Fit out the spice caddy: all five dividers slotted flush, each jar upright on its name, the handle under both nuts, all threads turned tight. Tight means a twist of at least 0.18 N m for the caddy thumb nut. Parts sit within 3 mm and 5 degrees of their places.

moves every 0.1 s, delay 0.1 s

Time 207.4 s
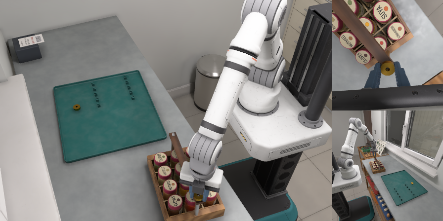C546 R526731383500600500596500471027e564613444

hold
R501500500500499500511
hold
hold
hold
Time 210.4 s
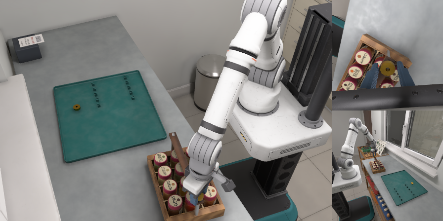C546 R527731383501600500456500410038e563613444

R500500500500444500500
R500500500500446500500
R500500500500454500500
R501499501499465500500
R501500501499481500500
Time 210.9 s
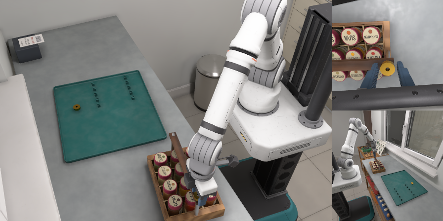C546 R527731383501600500542500409038e564613444

R500500500500494500500
hold
R500500500500500500480
hold
hold
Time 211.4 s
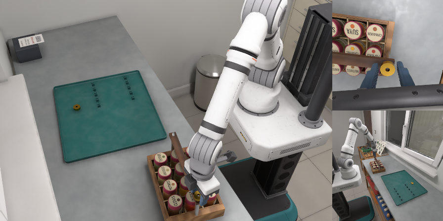C546 R527731383500600500547499412029e564613444

hold
hold
hold
R500500500500502500500
R500500500500513500500
R500500500500527500500
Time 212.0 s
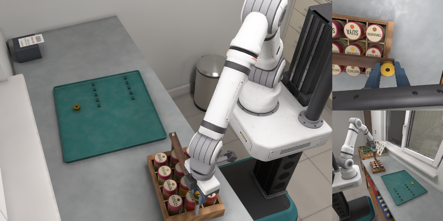C546 R527731383501600500540499408027e564613444

R500500500500541500500
R500500500500551500500
R500500500500555500500
R500500501500556500500
R500500501500556500500
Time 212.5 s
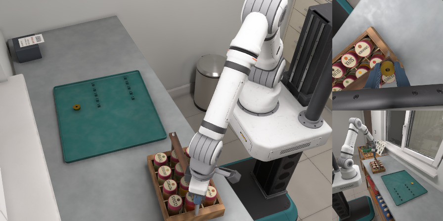C546 R527731383500600499452500413027e564613444

R500500501500556500500
R500500501500556500500
R500500501500556500500
R500500502500555500500
R500500502500555500500
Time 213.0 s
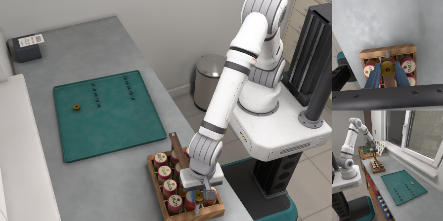C546 R526732383500600499400500498027e564613444

R501500502500556500500
R501500502500556500500
R501500502500556500500
R501500501500556499500
R501500501500556499500
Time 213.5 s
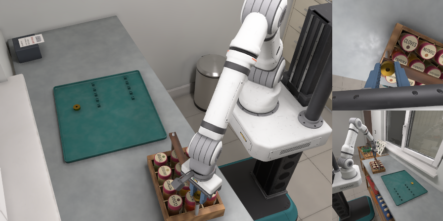C546 R526732383500600500448500585027e563613444

R502500501500556500500
R502500501500556500500
R502500501500556500500
R502500500500556500500
R502500500500556500500
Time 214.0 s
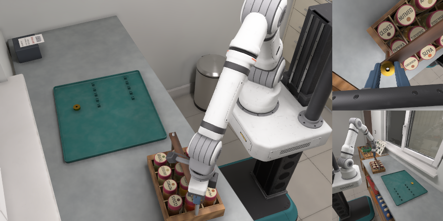C546 R526732383500600500539500592027e563613444

R502500500500555500500
R501500500500555500500
R501500500500556500500
R501500500500555500500
R501500499500546500500
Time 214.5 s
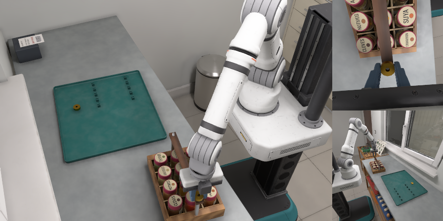C546 R526732383501600500600499503027e563613444

R501500499500535500500
R500500499500520500500
hold
hold
hold
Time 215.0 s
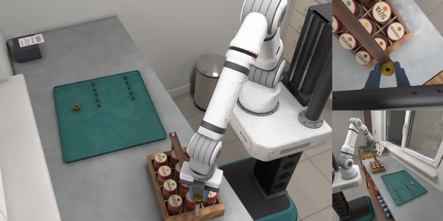C546 R527732383501600500595499470027e563613444

R500500500500499500511
hold
hold
hold
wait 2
R500500500500493500500
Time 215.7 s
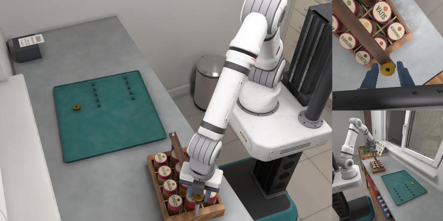C546 R527732383501600500596499471038e563613444

R500500500500480500500
R500499500500466500500
R500499500500454500500
R500500500500447500500
R501500500500444500500
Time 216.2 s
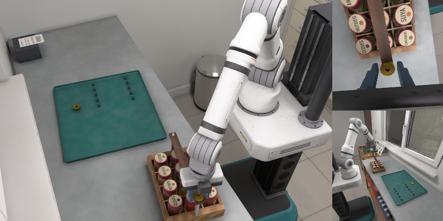C546 R526732383500600500593500537038e563613444

R501500500500444500500
R500500500499444500500
R500500500500444500500
R500500500500445500500
R500500500500445500500
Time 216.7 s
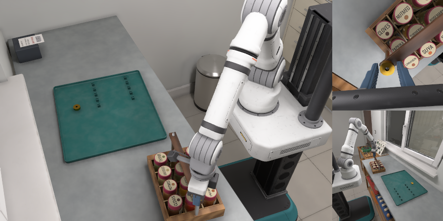C546 R527732383500600500514500599038e564613444

R500500500500444500500
R500499500500444500500
R500499500500444500500
R500500500501444500500
R500500500501445500500
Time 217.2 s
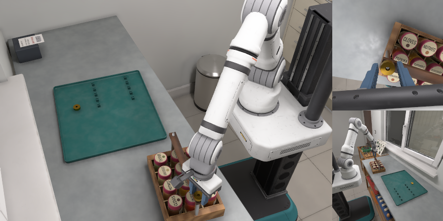C546 R527732383500600500421500562038e564613444

R500500500500445500500
R500500501500444500500
R500500501500444500500
R500500500500444500500
R500500500500444500500
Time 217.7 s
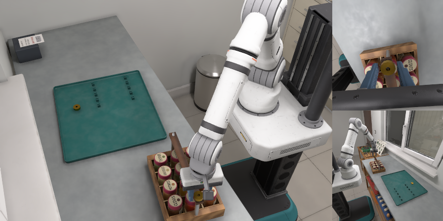C546 R527732383500600500407500463038e563613444

R500499500500444500500
R500499500500445500500
R500500500500445500500
R500500500500444500500
R500500500500444500500
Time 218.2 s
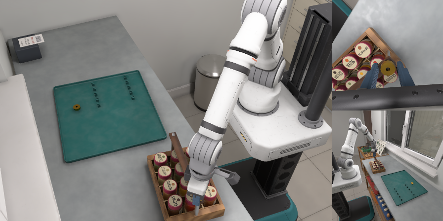C546 R527732383500600500485500401038e563613444

R500500500500450500500
R500500500500459500500
R500500500500473500500
R500500500500488500500
hold
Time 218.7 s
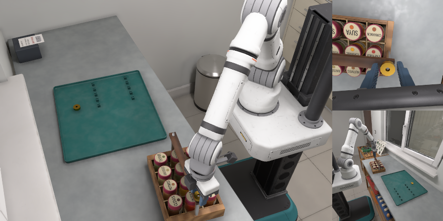C546 R527732383500600500547500412038e563613444

hold
R500499500500500500480
hold
hold
hold
hold
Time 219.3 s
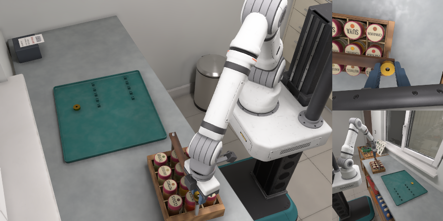C546 R527732383500600500547500412027e564613444

hold
R500500500500507500500
R500500500500520500500
R500500500500535500500
R500500500500547500500
R500500500500553500500
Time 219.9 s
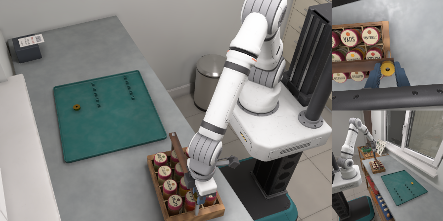C546 R527732383500600500511500401027e563613444

R500500501500555500500
R500500501500556500500
R500500501500556500500
R500500501500556500500
R500500501500556500500
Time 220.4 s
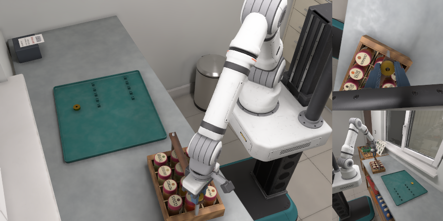C546 R527732383501600500420500440027e563613444

R500500501500556500500
R501500501500556500500
R501500501500556500500
R501500501500556500500
R501500501500555500500
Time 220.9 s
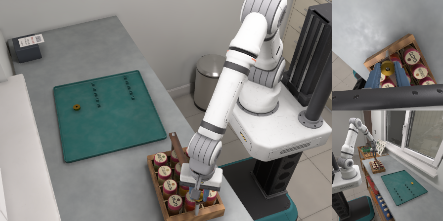C546 R526732383501600499408501539027e563613444

R501500501500555500500
R501500501500556500500
R501500501500556500500
R501500501500556500500
R501500501500556500500
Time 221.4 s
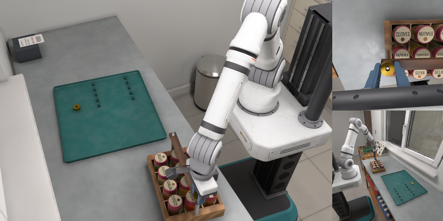C546 R526732383500600499488501599027e563613444

R501500501500556500500
R501500500500556500500
R501500500500556500500
R501500500500555500500
R501500500500555500500
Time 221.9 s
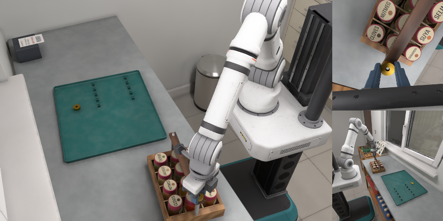C546 R526732383500600500580500560027e563613444

R501500500500556500500
R501500500500551500500
R501500500500541500500
R501500500500528500500
R501500500500513500500
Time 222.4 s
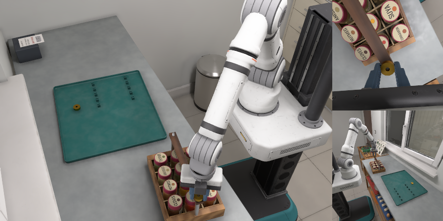C546 R526732383500600500597500476027e563613444

hold
hold
R501500500500499500511
hold
hold
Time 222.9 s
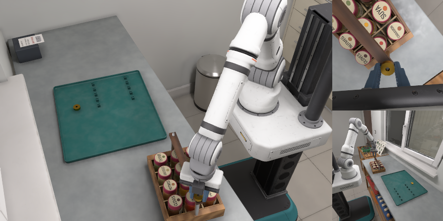C546 R527732383500600500595500470031e563613444

R500500500
R499500500500498500500
R500500500500487500500
R500500500500473500500
R500499500500459500500
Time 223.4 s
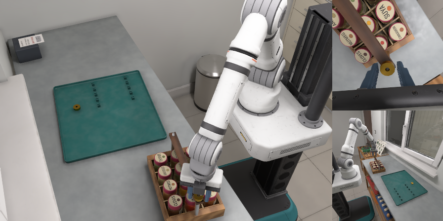C546 R527732383500600500599500490038e563613444

R500499500500449500500
R500500500500445500500
R500500500500444499500
R500500501500444499500
R500500501500444500500
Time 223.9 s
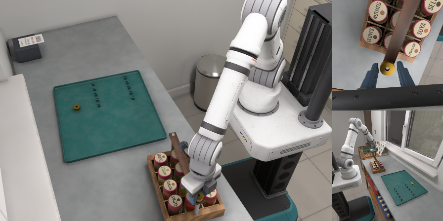C546 R527732383501600500562500578038e563613444

R500500500500445500500
R500500500500445500500
R500500500500444500500
R500499500500444500500
R501499500500444500500
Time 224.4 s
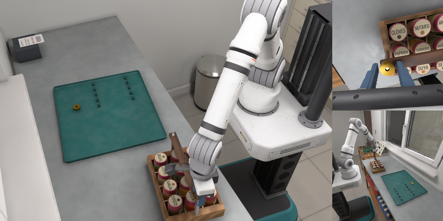C546 R527732383500600500463500593038e563613444

R500500500500444500500
R500500500500444500500
R500500500500445500500
R500500500500445500500
R500500500500444500500
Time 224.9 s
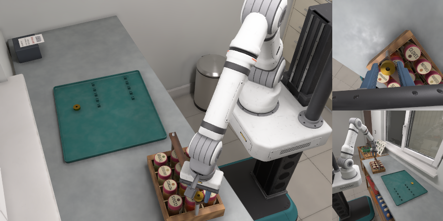C546 R527732383500600499403501526038e563613444

R500500500500444500500
R500500500500444500500
R500500500500444500500
R500500500500445500500
R500499500500445500500
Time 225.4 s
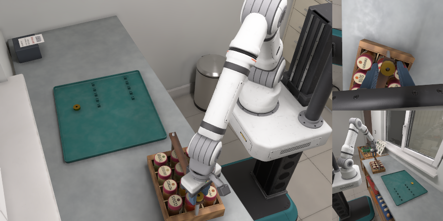C546 R527732383501600500430500429038e563613444

R500499501500444500500
R500500500500444500500
R500500500500446500500
R500500500500454500500
R500500500499465500500
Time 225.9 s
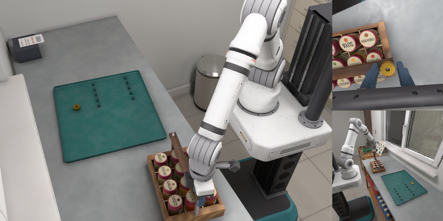C546 R527732383501600500530500405038e563613444

R500500500499481500500
R500499500500494500500
R500499500500499500500
R500500500500500500480
hold
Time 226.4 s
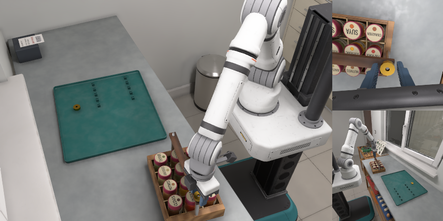C546 R527732383501600500546499411038e563613444

hold
hold
hold
hold
R501500500500502500500
R501500500500514500500
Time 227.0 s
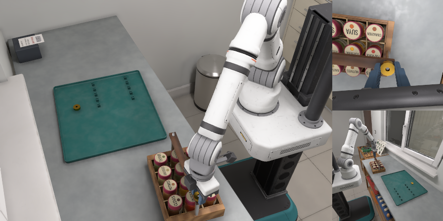C546 R526732383501600500546499411027e563613444

R501500500500529500500
R501500500500543500500
R500500500500552500500
R500500501500555500500
R500500501500556500500
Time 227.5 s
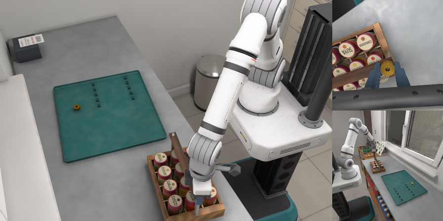C546 R527732383501600499478500402027e563613444

R501500501500556500500
R501500501500556500500
R501500501500556500500
R501500501500556500500
R501500501500556500500
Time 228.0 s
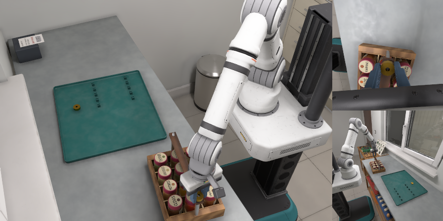C546 R526732383500600499405500470027e563613444

R501500501500556500500
R501500501500555500500
R501500501500555500500
R501500501500556500500
R501500501500556500500
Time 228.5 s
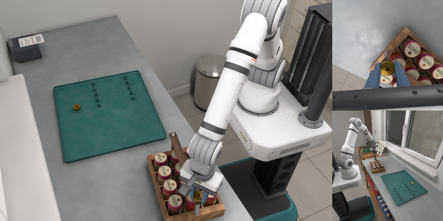C546 R526732383500600499426500567027e563613444

R501500501500556500500
R501500501500556500500
R501500501500556500500
R501500500500556500500
R501500500500556500500
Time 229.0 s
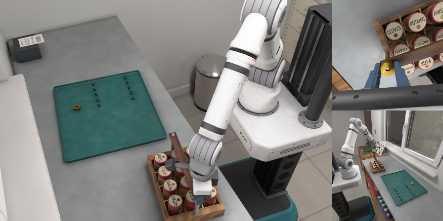C546 R526732383500600500522500598027e563613444

R501500500500554500500
R501500500500547500500
R501500500500539500500
R501500500500532500500
R501500500500528500500
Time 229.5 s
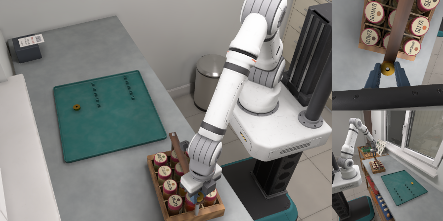C546 R526732383500600500585500552027e563613444

R501500500500525500500
R500500501500522500500
R500500501500514500500
hold
hold
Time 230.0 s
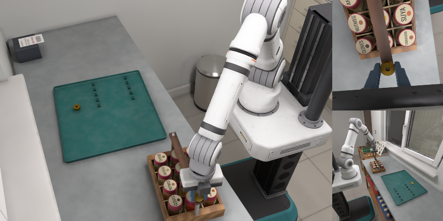C546 R526732383500600500599500516028e563613444

R501500500500508500500
R501500500500513500500
R501500500500510500500
hold
hold
